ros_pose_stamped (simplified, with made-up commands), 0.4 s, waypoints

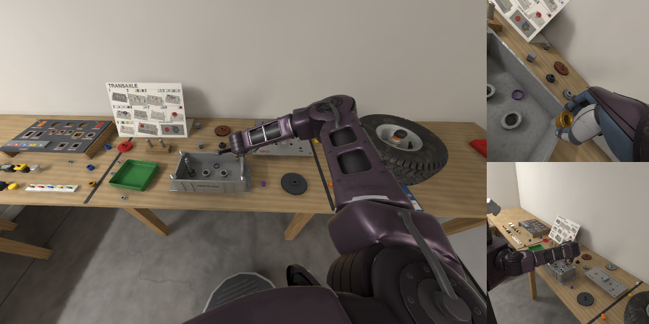R 580 -167 137, 1 -2 -100, 96 -28 2, 19, tips 13 23 105, 20 55 105, 5 54 105, -9 36 47, -19 35 43. Base. Head -20 50. Camera 124 -30 668, 60 -22 -77, -34 -94 0
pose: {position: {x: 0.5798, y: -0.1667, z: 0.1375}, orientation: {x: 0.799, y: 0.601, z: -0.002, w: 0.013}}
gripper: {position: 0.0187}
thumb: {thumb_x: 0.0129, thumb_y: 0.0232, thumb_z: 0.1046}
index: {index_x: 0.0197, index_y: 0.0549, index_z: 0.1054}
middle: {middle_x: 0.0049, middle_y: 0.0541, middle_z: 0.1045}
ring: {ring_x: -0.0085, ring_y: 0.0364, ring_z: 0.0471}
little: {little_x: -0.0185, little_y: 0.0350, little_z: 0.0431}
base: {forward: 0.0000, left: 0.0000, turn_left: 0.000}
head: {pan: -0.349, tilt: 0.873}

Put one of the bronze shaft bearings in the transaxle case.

pose: {position: {x: 0.6001, y: -0.0805, z: 0.1072}, orientation: {x: 0.720, y: 0.693, z: -0.005, w: 0.038}}
gripper: {position: 0.0046}
thumb: {thumb_x: 0.0129, thumb_y: 0.0267, thumb_z: 0.1036}
index: {index_x: 0.0192, index_y: 0.0514, index_z: 0.1044}
middle: {middle_x: 0.0059, middle_y: 0.0542, middle_z: 0.1046}
ring: {ring_x: -0.0085, ring_y: 0.0350, ring_z: 0.0496}
little: {little_x: -0.0174, little_y: 0.0340, little_z: 0.0453}
base: {forward: 0.0000, left: -0.0002, turn_left: 0.000}
